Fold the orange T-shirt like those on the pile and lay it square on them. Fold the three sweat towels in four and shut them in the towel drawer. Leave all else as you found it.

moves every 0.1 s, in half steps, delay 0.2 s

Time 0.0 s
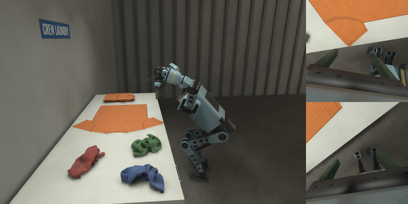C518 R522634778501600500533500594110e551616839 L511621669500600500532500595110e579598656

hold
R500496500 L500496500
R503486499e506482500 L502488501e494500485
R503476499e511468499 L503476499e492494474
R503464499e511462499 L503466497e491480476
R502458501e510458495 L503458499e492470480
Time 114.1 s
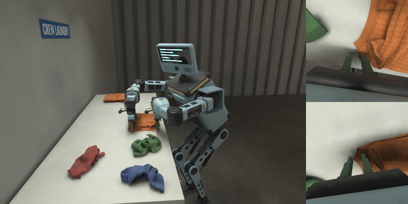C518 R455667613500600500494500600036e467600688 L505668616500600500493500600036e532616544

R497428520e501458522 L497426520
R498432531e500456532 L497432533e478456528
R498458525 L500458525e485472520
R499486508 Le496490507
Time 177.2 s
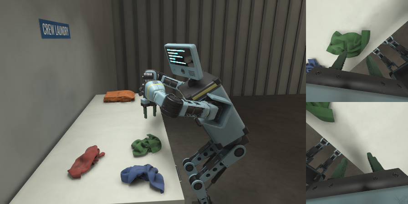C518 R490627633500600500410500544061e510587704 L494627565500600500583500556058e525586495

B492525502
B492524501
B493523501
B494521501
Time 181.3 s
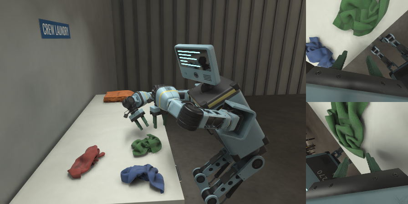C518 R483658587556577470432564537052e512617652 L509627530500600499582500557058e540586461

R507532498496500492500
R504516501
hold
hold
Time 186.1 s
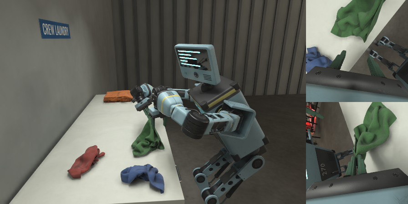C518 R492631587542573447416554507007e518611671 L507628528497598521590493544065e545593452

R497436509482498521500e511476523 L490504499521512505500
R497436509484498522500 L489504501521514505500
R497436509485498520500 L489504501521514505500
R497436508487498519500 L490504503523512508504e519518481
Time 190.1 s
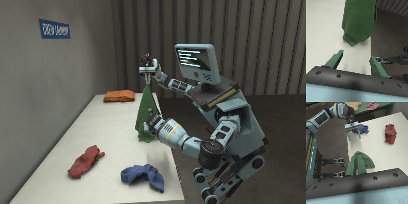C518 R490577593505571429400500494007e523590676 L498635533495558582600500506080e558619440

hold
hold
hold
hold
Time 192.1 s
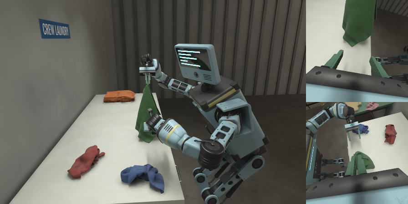C518 R490577593505571429400500494007e523590676 L498635533495558582600500506080e558619440

hold
hold
hold
hold
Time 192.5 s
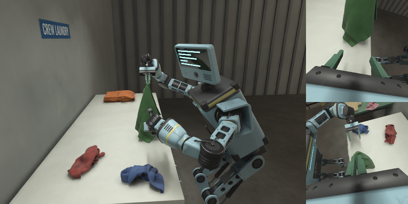C518 R490577593505571429400500494007e523590676 L498635533495558582600500506080e558619440

hold
hold
hold
hold
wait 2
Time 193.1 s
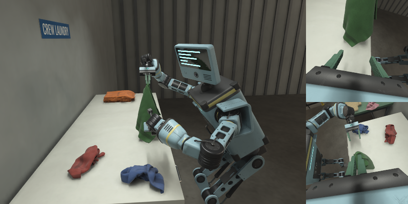C518 R490577593505571429400500494007e523590676 L498635533495558582600500506080e558619440

hold
hold
hold
hold
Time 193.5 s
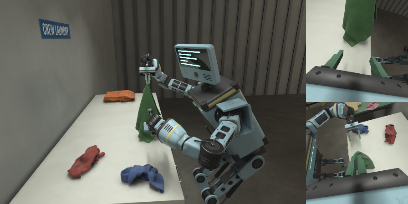C518 R490577593505571429400500494007e523590676 L498635533495558582600500506080e558619440

hold
R499510510 L502498505498500499500
R499524521 L502496513494500500500
R497536533 L501494522489500501500
R497542541e521524539 L500492523487500500500
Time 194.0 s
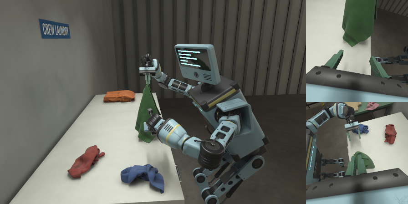C518 R489579594505571429400500494007e524592678 L498634534495559581600500506080e557618440

R498546542 L500490523485500499500
R498546542 L502490524485500499500e472472520
R497546541 L500492523485500499500
R496546543 L500494523485500499500
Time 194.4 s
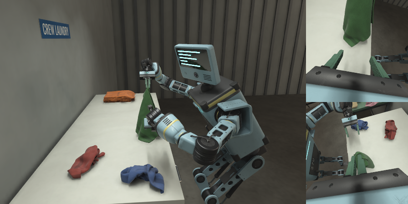C518 R489588603505570429400500494007e529598687 L498633539495567574600500506080e552614444

R496546543 L500494523485500499500
R497546541 L501494522485500499500
R497546541502500501500 L502496520486500497500
R497546541504500501500 L499496521488500498500
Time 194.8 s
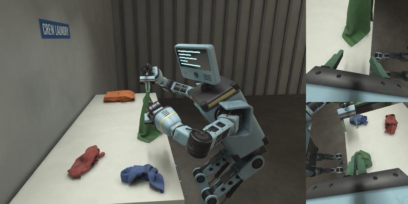C518 R488599612505570429400500494007e534604694 L499631544495574567600500506080e546609449

R496546543504500501500 L499498521487500500500
R498546544504500499500 L502498520487500500500
R498546544504500499500 L502498518487500500500
R497548541506500502500e528508522 L502498518488500498500
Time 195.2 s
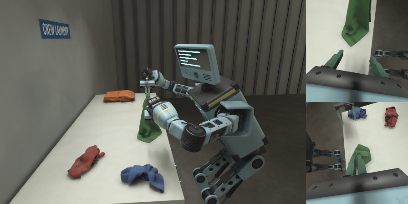C518 R488609622504572431400500494007e540609699 L499631549496581559600500506080e541605455

R496548543506500502500 L500498519488500498500
R498546544504500501500 L501498517487500500500
R498546544504500499500 L501498517487500500500e485474525
R497546541506500500500 L500498519487500500500
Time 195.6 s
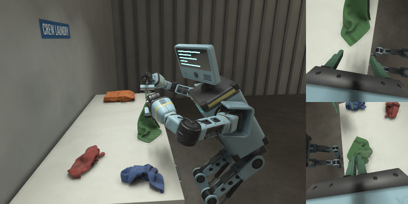C518 R487620631504575433400500494007e546611704 L499630553497586551600500506080e536601460

R496546543 L500498519487500500500
R495546545504500501500 L502500520488500498500
R497546546504500501500 L501500517488500498500
R498546544506500500500 L500500519487500500500
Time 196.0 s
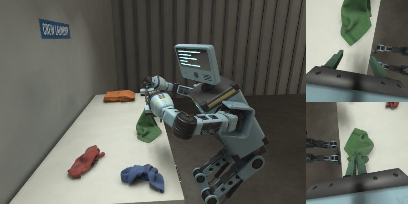C518 R486630641504577436400500494007e551614707 L499630557497591542600500506080e533596467

R495544545506500500500 L500500519487500500500
R495544545506500502500 L499498521487500500497
R497544547506500502500 L499500521485500499500
R497544547506500500500 L499500521485500499500
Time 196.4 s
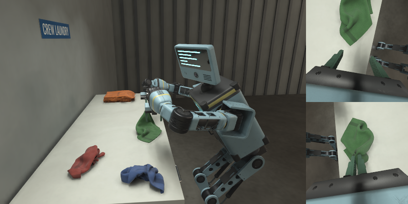C518 R486640651504579439400500494007e555616709 L499630561498594533600500506080e530593475

R497544547506500500500 L499500521485500499500
R497542547506500500500 L497500522484500499497
R496542549506500500500e509496505 L499500523484500499500
R496542549506500502500 L499500523485500499500e493480544
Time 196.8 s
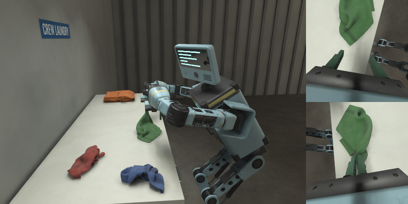C518 R485650662504582442400500494007e558617710 L499630566499597522600500506074e527589485

R496540549508500503500 L499500523485500499500e495478547
R498542550508500501500 L499500523485500501496
R496542549506500500500 L499502523485500499500
R497538547506500500500 L498500525485500499500
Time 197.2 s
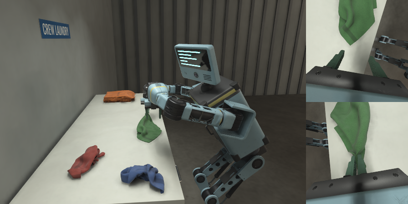C518 R484659673503584447400500494007e559616710 L498630571500599511600500506070e525585495

R498530537 L500500519487500500500
R497522527504500501500 L500500513492500499500
R498510512
hold
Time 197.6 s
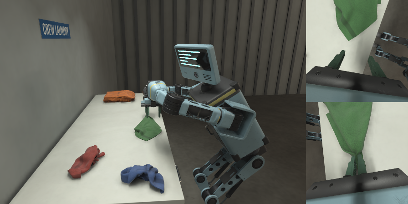C518 R484667682504586449400501493007e559618710 L498630576500600501600500506070e525583504

L500500500
hold
R499500502
R499500502500500500511
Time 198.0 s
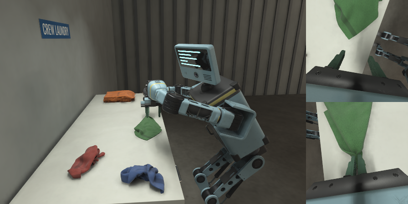C518 R484668683503587450400500493007e559618710 L498630576500600500600500507070e525583504

hold
hold
hold
hold
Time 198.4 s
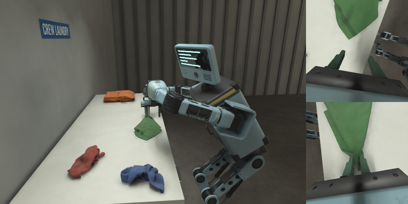C518 R484668683503587450400500493018e559618710 L498630576500600500600500506070e525583504

R499500502
R501500504
R499500508
R499500510
R500500506
R499500502
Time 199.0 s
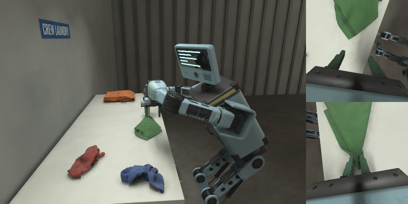C518 R484668684503587450400500494018e559618710 L498630576500600500600500506070e525583504

hold
hold
R499500508
R500500519
R501504522
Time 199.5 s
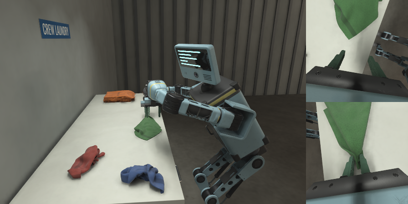C518 R484668685503587450400500493018e559618710 L498630576500600500600500506070e525583504

R500508519
R500506513
hold
hold
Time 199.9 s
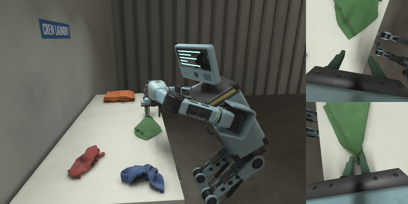C518 R484669689503587450400500494018e558618710 L498630576500600500600500506070e525583504

R500500500500500500482
hold
hold
hold
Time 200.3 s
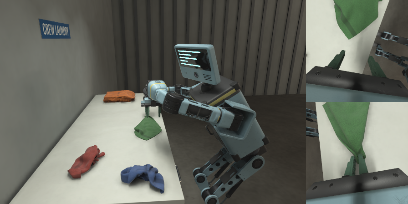C518 R484669689503587450400500493003e558618710 L498630576500600500600500506070e525583504

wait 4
R501486496 L501498498508500501500
R503472492 L503498499515500501500
R502456488 L503496497523500501500
R503446486 L503496499528500503500
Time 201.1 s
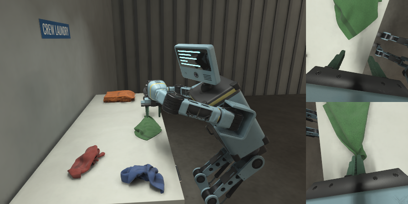C518 R484667689503586450400500493003e559618710 L498629576500600504600500506070e525584501

R503442484 L503496499531500502500
R505444485 L504496501529500501500
R506442483 L505498504527500501500e508518452
R505442480498500499500 L504498506527500501500
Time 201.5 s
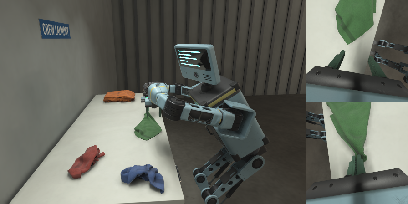C518 R485655686503587450400500494003e559615711 L499629576498597525600500506070e525590489

R505444479496500499500 L504498506525500502500
R504444476494500500500 L504498506523500501500
R506446475494500500500 L504500506521500501500
R506446475494500498500 L504500506521500501500
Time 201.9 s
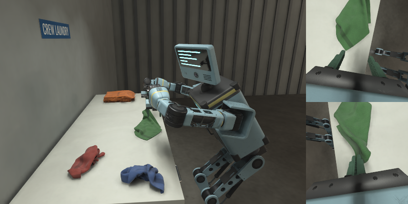C518 R486642681503586449400500494003e559613711 L500628577497590543600500507070e527594481

R506446475494500498500 L504500506523502501500
R505444472496500501500 L504500508523502501500
R506446470496500501500e491482497 L504500508521500501500
R508446471494500498500 L506500506521500501500
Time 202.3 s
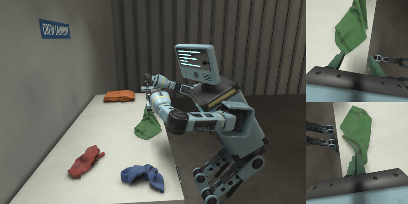C518 R487630676503583445400500494003e557611710 L501628578496582557600500506070e528601475

R507446473494500498500 L504500506523500501500
R507446473494500500500 L504500508523500501500
R507444473494500500500 L504500506521500501500
R506446475 L504502506521500501500
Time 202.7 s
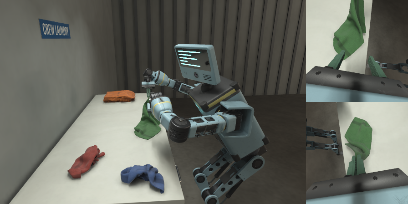C518 R488618669504581442400500494003e554608708 L502628580496571570600500506070e530609470

R506446477496500499500 L504502506521500501500
R506444477494500500500 L502500505521500501500e513526481
R508444477494500500500 L502500507520500503500
R508444477 L504500508518500502500
